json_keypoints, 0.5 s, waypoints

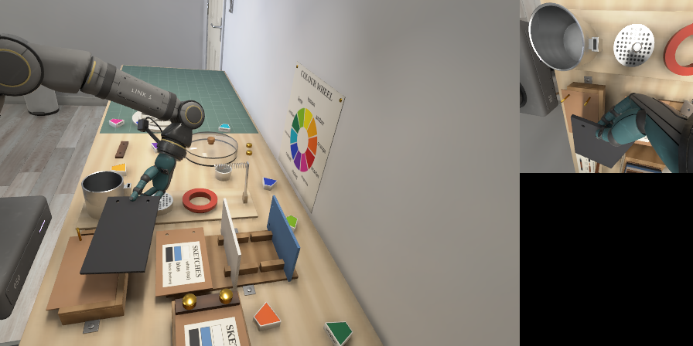R 399 21 928, -66 -73 -17, 19 6 -98, 0, tips 11 32 104, 17 44 105, 2 47 104. Base. Camera 469 -517 1350, 28 79 -54, 96 -26 13
{"arm": {"points": [478.1, 108.9, 948.0, 397.2, 20.3, 938.0, 401.0, 21.4, 918.0], "thumb": [11.2, 32.3, 104.4], "index": [17.0, 44.1, 105.3], "middle": [2.3, 46.5, 104.4]}, "base": [0.0, 0.0, 0.000]}

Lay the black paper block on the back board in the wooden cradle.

{"arm": {"points": [457.8, 104.4, 920.6, 373.2, 18.8, 918.4, 374.6, 20.3, 898.5], "thumb": [17.8, 60.0, 89.8], "index": [16.3, 26.9, 97.0], "middle": [3.6, 37.2, 99.8]}}
